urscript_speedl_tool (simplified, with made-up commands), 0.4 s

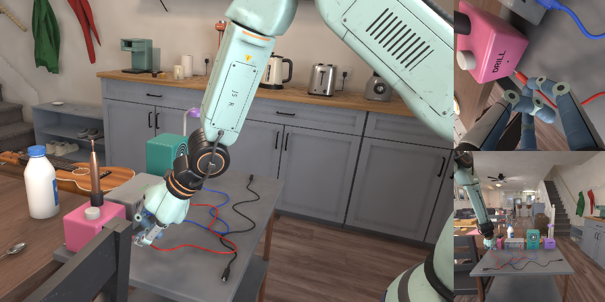R -159 421 605, -55 83 9, 79 55 -28, 12, tips 0 28 102, 7 0 144, -7 0 144. Base. Camera 471, 2 34 94, 100 -6 0

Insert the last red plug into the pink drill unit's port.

speedl(in_tool([-0.001, -0.005, 0.008, -0.01, 0.03, 0.06]), a=5)
rq_move(234)
set_thumb([0.000, 0.000, 0.000])
set_index([0.000, 0.000, 0.000])
set_middle([0.000, 0.000, 0.000])
set_base([0.000, 0.000, 0.000])
